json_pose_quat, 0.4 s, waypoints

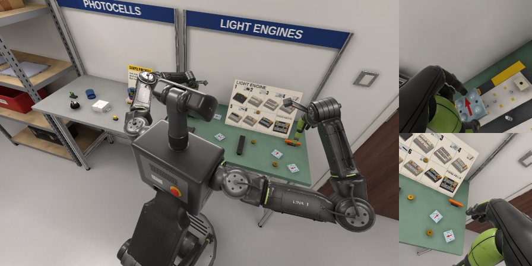R 374 -339 347, 0 1 -100, 100 0 0, 96, tips 15 -12 123, 21 106 124, 4 106 125, -13 107 122, -28 104 102. L 669 340 97, -2 0 -100, -95 -31 2, 29, tips 15 -17 124, 15 -77 125, 6 -45 62, -10 -42 56, -22 -42 51. Base. Camera -316 -264 870, 62 34 -70, 53 -85 5
{"right": {"position": [0.374, -0.339, 0.347], "rotation": [0.003, -0.707, -0.707, -0.003], "gripper": 0.096, "thumb": [0.015, -0.012, 0.123], "index": [0.021, 0.106, 0.124], "middle": [0.004, 0.106, 0.125], "ring": [-0.013, 0.107, 0.122], "little": [-0.028, 0.104, 0.102]}, "left": {"position": [0.669, 0.340, 0.097], "rotation": [0.006, 0.808, -0.589, -0.006], "gripper": 0.029, "thumb": [0.015, -0.017, 0.124], "index": [0.015, -0.077, 0.125], "middle": [0.006, -0.045, 0.062], "ring": [-0.010, -0.042, 0.056], "little": [-0.022, -0.042, 0.051]}, "base": [0.000, 0.000, 0.000]}

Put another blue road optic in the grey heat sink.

{"left": {"position": [0.670, 0.339, 0.082], "rotation": [0.001, 0.811, -0.585, -0.015], "gripper": 0.014, "thumb": [0.015, -0.028, 0.123], "index": [0.016, -0.066, 0.124], "ring": [-0.011, -0.042, 0.056]}}
